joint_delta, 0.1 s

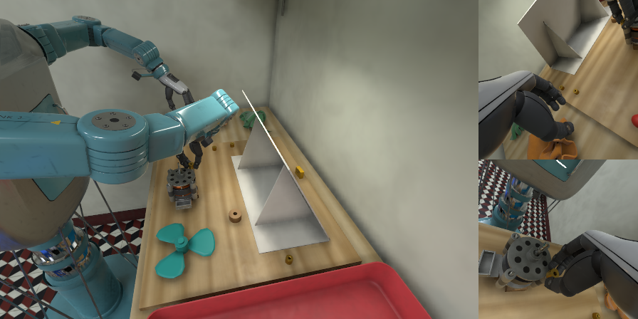R joints 84 0 -90 52 117 -86 -97, 451 34 115, 0 0 -100, -83 56 0, 13, tips 15 31 124, 24 59 126, 7 58 126. L joints 103 84 -109 128 65 -46 30, 427 312 167, 0 0 -100, -92 39 0, 32, tips 15 -23 124, 24 -71 125, 6 -70 125. Torso joints 317. Base. Camera 482 -544 547, 16 79 -60, 98 -20 1

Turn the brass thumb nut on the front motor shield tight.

R499504500505499506508487t501509498i500499499m500499498 L500499500500500500500501i500500500m500499500 B500500500
